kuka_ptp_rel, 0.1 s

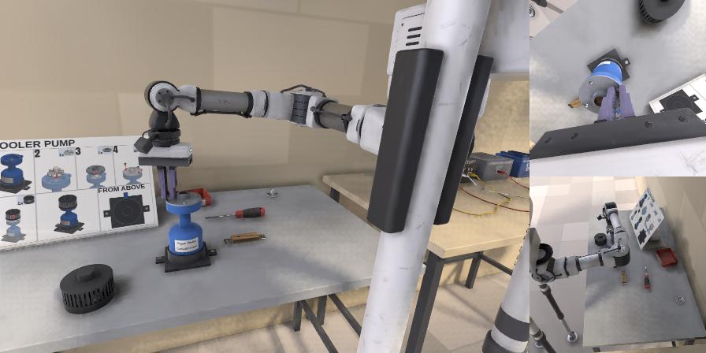R joints 3 93 -86 100 -87 93 117, 589 378 184, 0 0 -100, 33 94 0, 8. Torso joints 683. Base. Camera -93 407 441, 88 -36 -31, -36 -93 4

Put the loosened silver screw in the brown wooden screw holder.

PTP_REL {A1 -0.01, A2 -0.09, A3 0.07, A4 -0.02, A5 -0.05, A6 0.08, A7 -11.25}
GRIP(5.1)
